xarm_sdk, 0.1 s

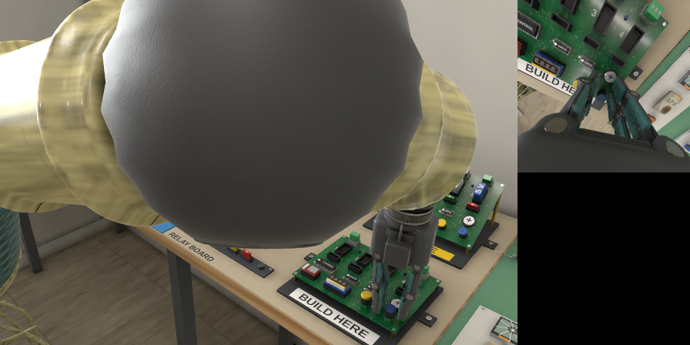R 571 -555 54, 1 1 -100, 37 -93 0, 26. Base. Camera 55 -838 556, 58 67 -46, 76 -65 0
arm.set_servo_cartesian([571.1, -555.2, 53.7, -179.8, -0.4, 21.7])
arm.set_gripper_position(195)
base.move(0.0, 0.0, 0.0)

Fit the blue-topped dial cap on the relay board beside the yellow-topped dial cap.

arm.set_servo_cartesian([571.1, -555.1, 53.8, -179.9, -0.4, 21.6])
arm.set_gripper_position(193)
